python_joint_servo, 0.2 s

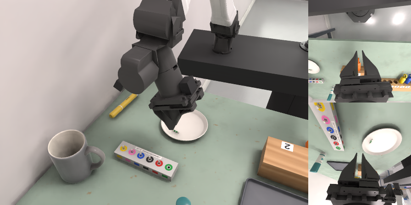R joints -12 35 82 64 65 -94, 475 -359 70, 8 42 -91, -99 16 -1, 14. L joints 51 31 80 68 90 52, 272 -19 110, 0 -1 -100, -1 100 -1, 14. Camera 862 -247 489, -70 -28 -66, -35 94 -3
right.servo_j([-0.217, 0.619, 1.425, 1.113, 1.135, -1.637])
right.gripper.move(0.014)
left.servo_j([0.892, 0.539, 1.398, 1.193, 1.567, 0.904])
left.gripper.move(0.014)

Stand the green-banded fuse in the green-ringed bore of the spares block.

right.servo_j([-0.313, 0.592, 1.527, 1.074, 0.956, -1.672])
